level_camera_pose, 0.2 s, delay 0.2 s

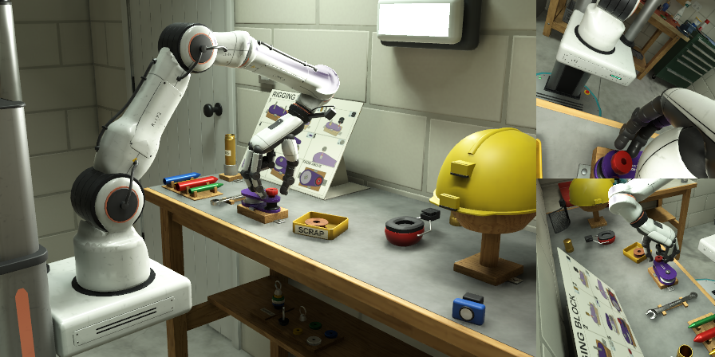R 8 452 1559, 0 100 0, -96 0 -29, 38, tips 21 37 176, 34 97 178, 9 96 177, -14 58 88, -31 56 80. Base. Camera 533, 0 26 96, 100 1 0
R502613640500600500404500471038t500500500i500500500m500500500r500500500l500500500 B500500500

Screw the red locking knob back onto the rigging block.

R502613640500600500434500425039r500500505l501500504
